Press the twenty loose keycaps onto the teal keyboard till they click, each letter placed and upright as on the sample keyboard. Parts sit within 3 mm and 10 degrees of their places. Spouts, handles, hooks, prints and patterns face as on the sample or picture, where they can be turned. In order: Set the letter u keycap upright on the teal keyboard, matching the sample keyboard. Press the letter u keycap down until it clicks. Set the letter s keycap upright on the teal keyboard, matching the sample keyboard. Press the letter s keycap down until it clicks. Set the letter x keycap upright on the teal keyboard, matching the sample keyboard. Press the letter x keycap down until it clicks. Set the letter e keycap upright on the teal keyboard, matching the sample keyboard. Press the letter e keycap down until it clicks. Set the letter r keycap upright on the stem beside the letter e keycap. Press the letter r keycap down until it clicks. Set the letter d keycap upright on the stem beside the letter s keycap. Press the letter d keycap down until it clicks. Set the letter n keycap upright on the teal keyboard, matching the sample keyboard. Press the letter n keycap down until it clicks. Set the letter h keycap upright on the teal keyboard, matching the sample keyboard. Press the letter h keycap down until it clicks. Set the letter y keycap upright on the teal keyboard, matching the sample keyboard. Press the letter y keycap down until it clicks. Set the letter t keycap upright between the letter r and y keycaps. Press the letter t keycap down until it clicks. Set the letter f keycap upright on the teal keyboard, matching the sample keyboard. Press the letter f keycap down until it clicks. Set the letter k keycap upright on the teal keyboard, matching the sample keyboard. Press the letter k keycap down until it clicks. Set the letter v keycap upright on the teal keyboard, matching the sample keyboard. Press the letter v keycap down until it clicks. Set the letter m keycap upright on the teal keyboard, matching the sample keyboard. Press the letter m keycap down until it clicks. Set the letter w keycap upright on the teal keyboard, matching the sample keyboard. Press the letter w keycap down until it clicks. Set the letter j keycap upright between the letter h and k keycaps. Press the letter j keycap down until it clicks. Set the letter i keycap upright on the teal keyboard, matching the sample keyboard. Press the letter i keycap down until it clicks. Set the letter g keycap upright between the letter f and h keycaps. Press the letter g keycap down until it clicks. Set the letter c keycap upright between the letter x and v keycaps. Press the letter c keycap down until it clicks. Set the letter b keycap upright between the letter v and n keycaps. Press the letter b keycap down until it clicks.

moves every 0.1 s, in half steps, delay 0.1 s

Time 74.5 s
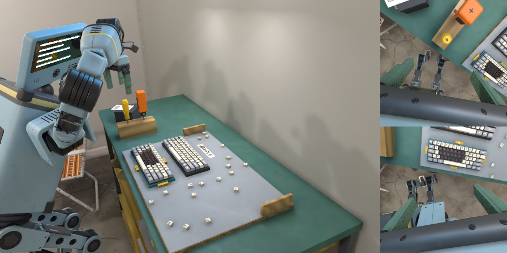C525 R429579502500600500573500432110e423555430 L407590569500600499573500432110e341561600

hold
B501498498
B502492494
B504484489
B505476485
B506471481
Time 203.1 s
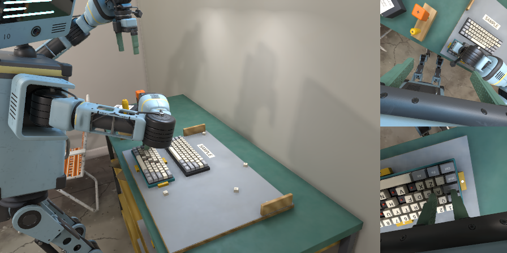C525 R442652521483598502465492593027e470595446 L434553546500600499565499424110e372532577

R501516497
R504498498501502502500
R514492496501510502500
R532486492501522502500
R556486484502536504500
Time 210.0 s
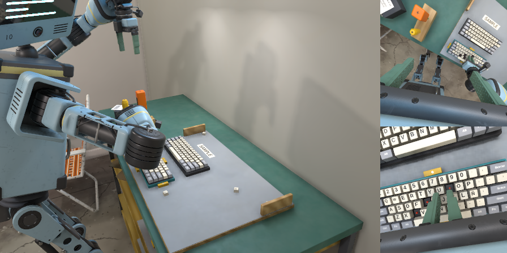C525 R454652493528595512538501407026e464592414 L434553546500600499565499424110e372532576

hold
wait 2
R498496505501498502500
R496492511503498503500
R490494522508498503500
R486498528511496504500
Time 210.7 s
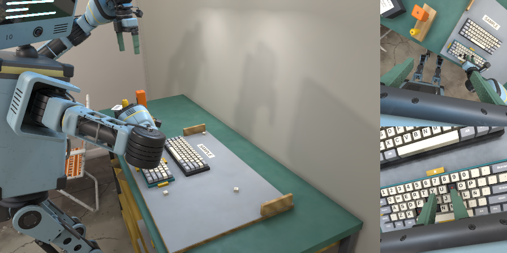C525 R453651495526595516539504408028e464592415 L434553546500600499565499424110e372532576

R491510519508498503500
R498522505
R499530498
R498538496
R500540496
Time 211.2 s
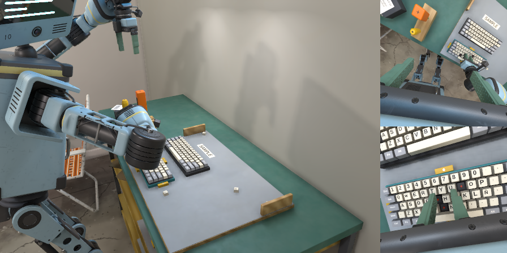C525 R452652498527594519540508409028e464594416 L434553546500600499565499424110e372532576

hold
R500538496501500506500
hold
R500538496501500506500
R500534496
R499518498e500494496
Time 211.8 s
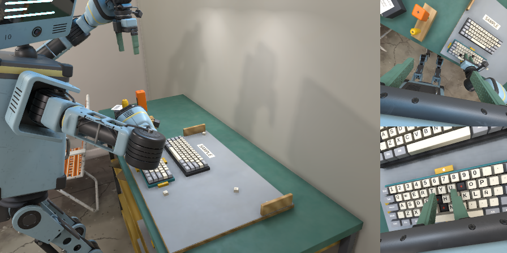C525 R452652498527594519540507409027e464594416 L434553546500600499565499424110e372533577

R501500497
R505492487501500506500
R513488470500498504500
R521484444497496503500
R530486425495496504500
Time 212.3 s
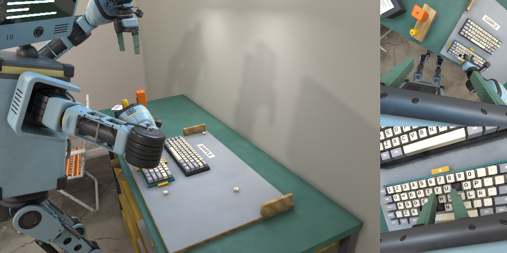C525 R453650495524595518540507409028e463591412 L434553546500600499565499424110e372532576

R538494408494496505500
R543500395492494506500
R545502390491494509500
R544504393491494509500
R540512403492494506500
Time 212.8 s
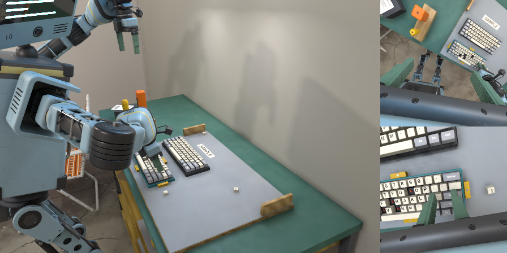C525 R464648466517598512545503411028e444572385 L434553546500600499565499424110e372532576

R533522417493494503500
R526530440495496502500
R515536460496498502500
R509530481
R502522495
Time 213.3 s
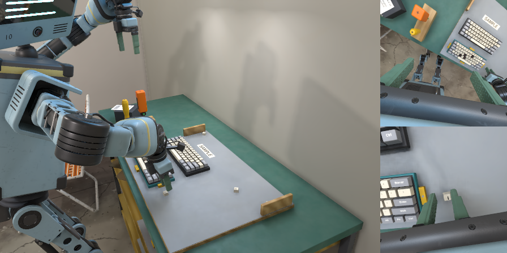C525 R471655448514599509548501412028e438567380 L434553546500600499565499424110e372532576

hold
R500504500
hold
hold
R498500501498500501482
hold
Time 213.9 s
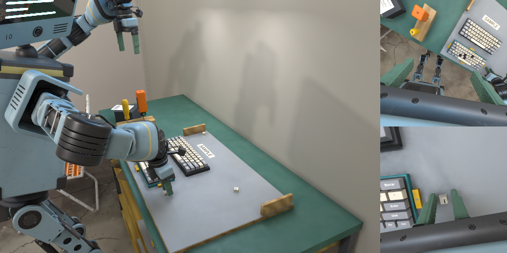C525 R471657448515599509548500412028e439567381 L434553546500600499565499424110e372532576

hold
hold
R501500502502498499500
R499494507500488500495e496508495
R495484513500474500500
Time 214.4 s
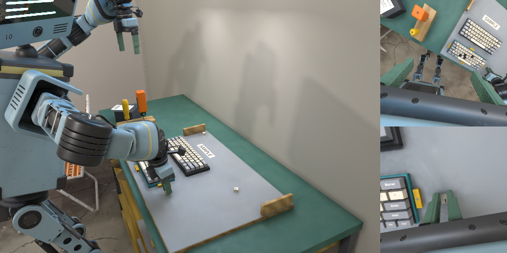C525 R471657449514599508549500413014e439567381 L434553546500600499565499424110e372532576

R490472526500452500500
R486464537500434500500
R483466545501418502500
R481470550501406502500
R479482551500400500500
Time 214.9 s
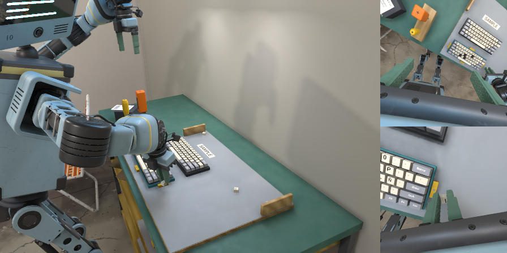C525 R468650456509599514585500447014e440568381 L434553546500600499565499424110e372532576

R476492550500400500500
R478498549500400500500
R479500547500402500500
R478500545500402500500
R478500545500400500500
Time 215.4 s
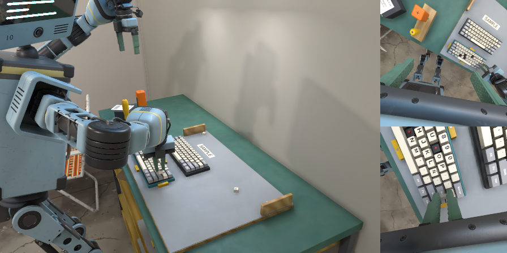C525 R463647470493599515593500537014e449575389 L434553546500600499565499424110e372532576

R482500543502402499500e539528553
R481502541502402499500
R486500541500400500500
R485502540500402500500
R488504536500412500500
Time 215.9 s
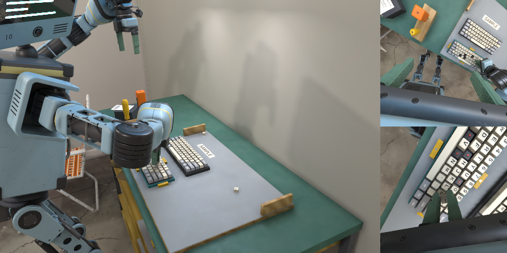C525 R457647483483599503516500599014e462586408 L434553546500600499565499424110e372532576

R490508531500424500500
R493508523500444500500
R495508513500464500500
R499506507502482499500
hold
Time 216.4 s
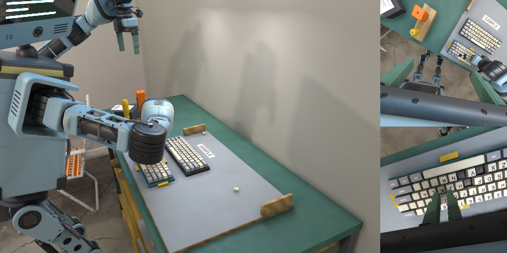C525 R455649489484599494464500593014e465590417 L434553546500600499565499424110e372532576

R500500500500500500500
hold
hold
R502506499500502500500
R504512498
R501514497
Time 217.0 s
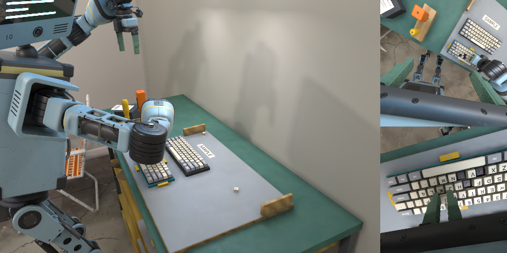C525 R455650490484599494462500593014e465590417 L434553546500600499565499424110e372532576

R500512500
hold
R500502500
hold
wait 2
R500502500500500500514
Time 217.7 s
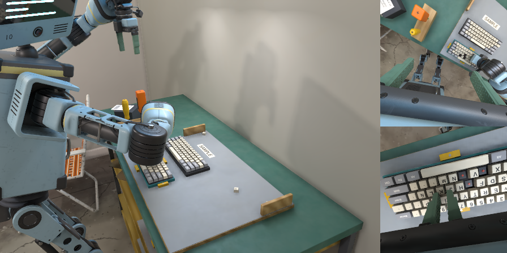C525 R456652490484599494462500593014e465591417 L434553546500600499565499424110e372532577

hold
hold
hold
hold
hold
R495496509503500501500e503492501
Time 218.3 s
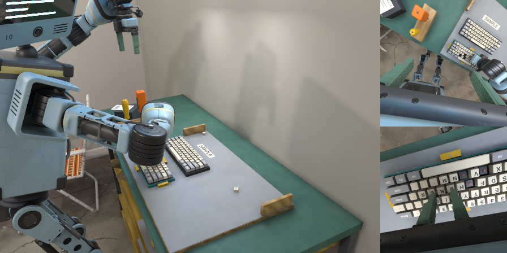C525 R456652489484599494463500593028e465591417 L434553546500600499565499424110e372532576

R493492514505500502500
R489492525509502505500
R486498533511502506500
R490510522509502505500
R496522506
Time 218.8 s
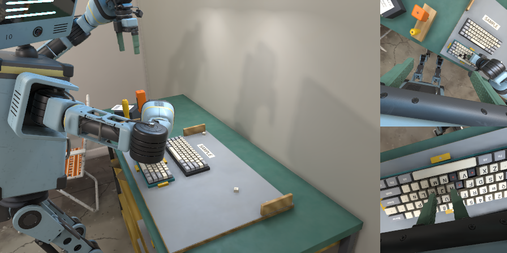C525 R454651494482598500464493593028e466591418 L434553546500600499565499424110e372532576

R498530496
R499536494
R499536494
hold
hold
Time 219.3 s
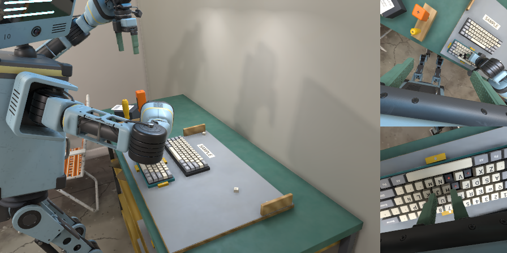C525 R453652495482598502464492593027e466591419 L434553546500600499565499424110e372532577

hold
R498516496
R501498497
R513490490502502504500
R530486480501508502500
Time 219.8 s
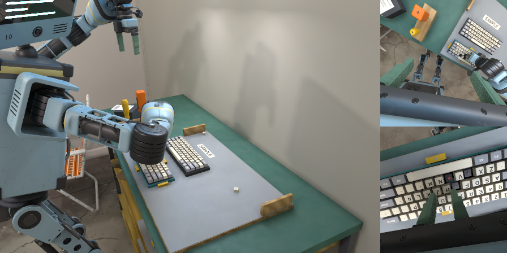C525 R453652495481598501464492593028e466592419 L434554547499600499565499424110e372533577

R555486466500514500500
R577488452499518498500
R599494438497522499500
R608498434496524500500
R614500431496526500500
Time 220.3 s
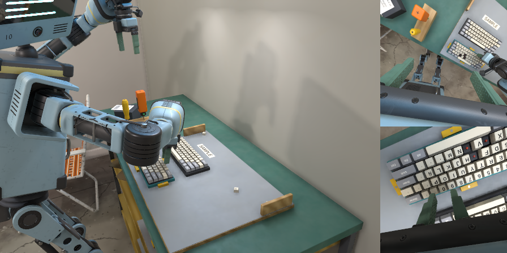C525 R473649482482598503480493598028e462586407 L434553546500600499565499424110e372532576

R616500431497526499500
R616502431497526497500e496490491
R614502431495526498500e504492505
R615504433496526500500
R615508433496526500500
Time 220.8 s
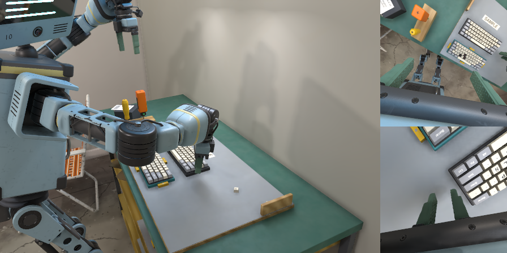C525 R501649465484599504502497600028e461583406 L434553546500600499565499424110e372532577

R604514438495524498500
R587522450497520497500
R565524464497514499500
R542518477497508499500
R520510491497504499500
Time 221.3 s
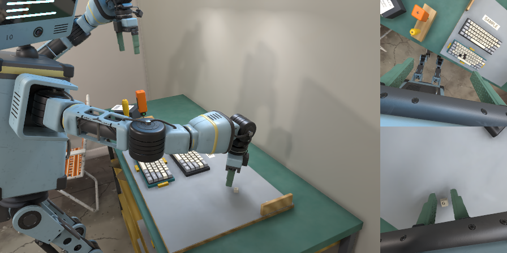C525 R527653448484599504522499598028e466587416 L434553546500600499565499424110e372532576

R506504499
hold
hold
hold
hold
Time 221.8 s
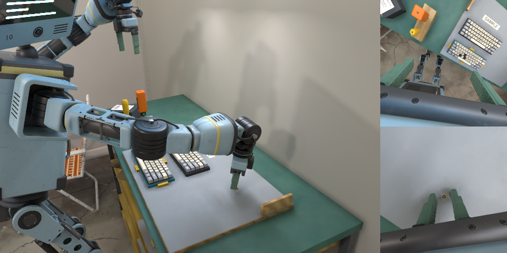C525 R529654447484599504524500597028e467588419 L434553546500600499565499424110e372532576

R500514500
R502526499502502499500
R503520501
hold
hold
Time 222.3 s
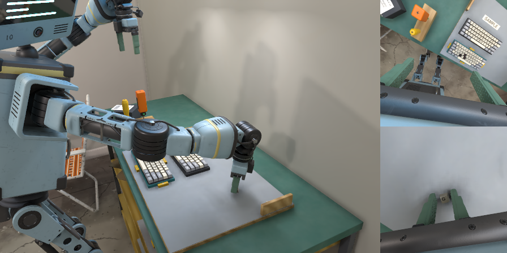C525 R530658447485599504525499597028e467590420 L434553546500600499565499424110e372532576

hold
R499500498499500498482
hold
R500500500
hold
R497498503501502502500
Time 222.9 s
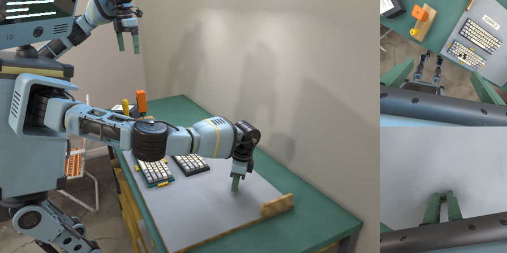C525 R530657447486599504525500597014e467589419 L434553546500600499565499424110e372532576

R484492509501512502496
R471484519498524501505
R449474534497544499500
R429466547500562500500e474472437
R419464554500570500500e474468442
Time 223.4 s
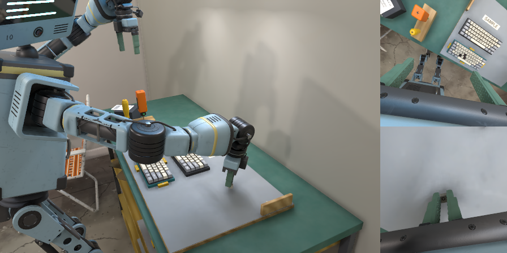C525 R521653453487599507548500588014e463586409 L434553546500600499565499424110e372532576

R417468555501572502500
R420478556501572502500
R422486555500572500500
R422492555500572500500
R423496552501572502500
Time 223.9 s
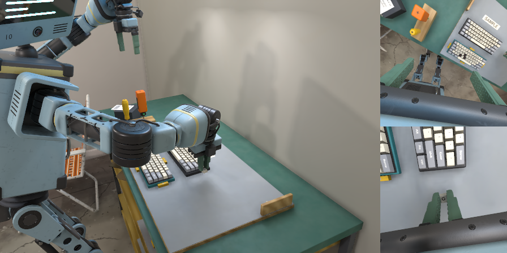C525 R502647467494599513590500545014e458581401 L434553546500600499565499424110e372532576

R424498551501570502500
R426500551500570500500
R424500550500570500500
R425500547500570500500
R426500546502570499500
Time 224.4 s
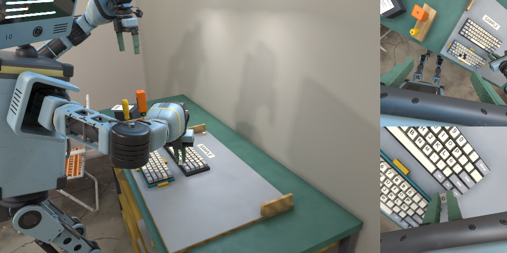C525 R481646482503599515598500480014e458582401 L434553546500600499565499424110e372532576

R426500546502570499500e522518540
R425502547500570500500e526528554
R425506547500570500500e526542567
R422512546502570499500
R436516538502558499500
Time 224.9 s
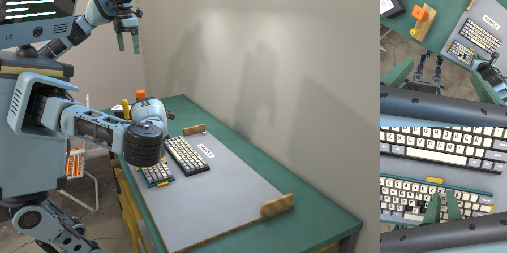C525 R460646495512599510566500425014e464590414 L434553546500600499565499424110e372532576

R457514526501542502500
R475510513501524502500
hold
hold
R502500499500500500500
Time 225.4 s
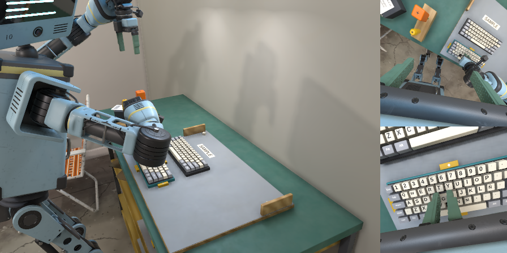C525 R450650501515599506538500408014e466598425 L434553546500600499565499424110e372532576

hold
R501502502500496500500
R502502504500490500500
R501508502500490500500
R500516500
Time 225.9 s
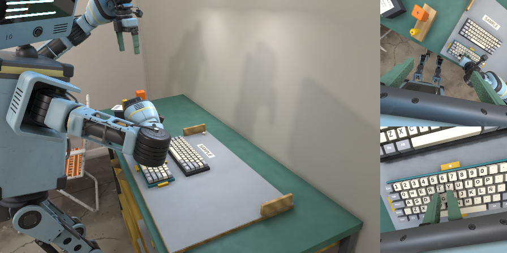C525 R450650501514599507543500410014e466598425 L434553546500600499565499424110e372532576

R500516500
hold
hold
R500502500500500500514
R500500500
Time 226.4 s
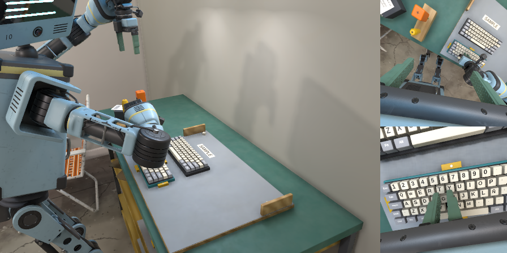C525 R450652501514599507543500410021e466598425 L434553546500600499565499424110e372532576

hold
hold
hold
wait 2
R498496505503500501500
R494492511505500502500
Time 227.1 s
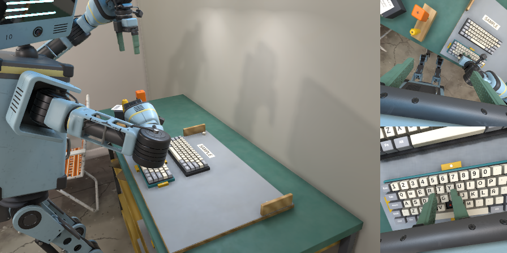C525 R450652501514599507543500410028e466598425 L434553546500600499565499424110e372532576

R490492522509498505500
R488496527511498506500
R493510519
R498524505503500501500
R499528498
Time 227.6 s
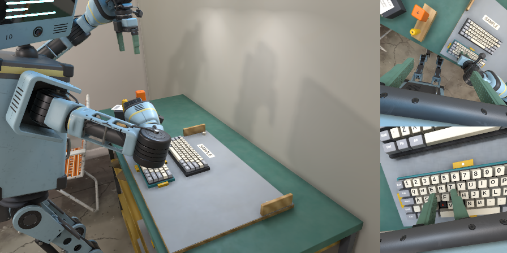C525 R448652506511598514544508410028e466600426 L434553546500600499565499424110e372532576

R500538496
R501538497
hold
hold
R501536497502500504500
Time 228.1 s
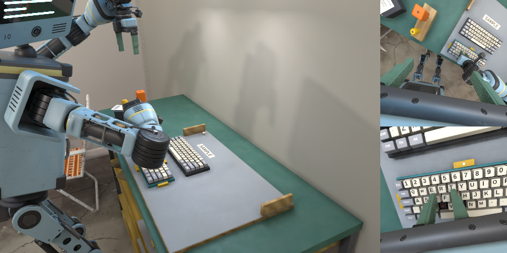C525 R448652506512598514544507411027e466600426 L434553546500600499565499424110e372532577

R501534497
R502516499
R500494500
R502462499
R501438497e508466494
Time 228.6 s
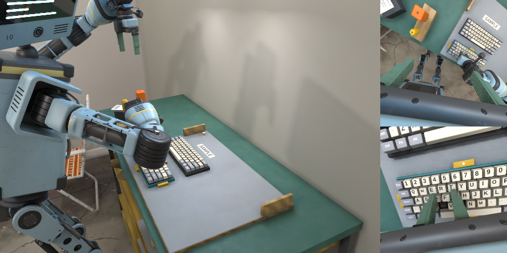C525 R448649506510598514544508410028e466599426 L435553546499600499565500424110e372532577

R498454496
hold
hold
hold
hold
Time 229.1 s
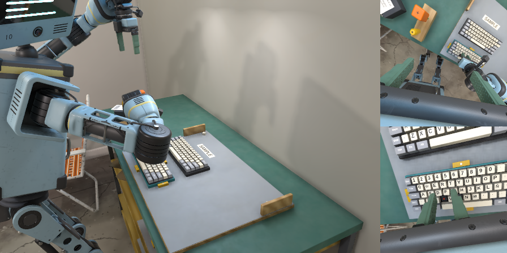C525 R448643506511598515544509411028e467595426 L434553546500600499565499424110e372532576

B501499500
R500500500 B503498500
B504497500
B506495500
B507494500
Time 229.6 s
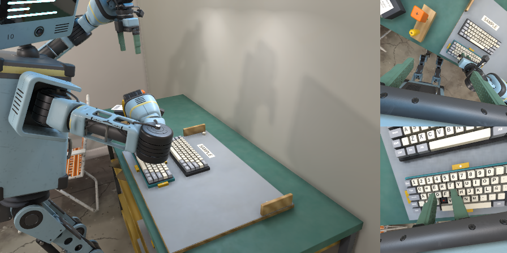C525 R450643506511598515544509411028e468595426 L436553546500600499565499424110e373532577

B507494500
B507494500
B506495500
B505497500
B503498500
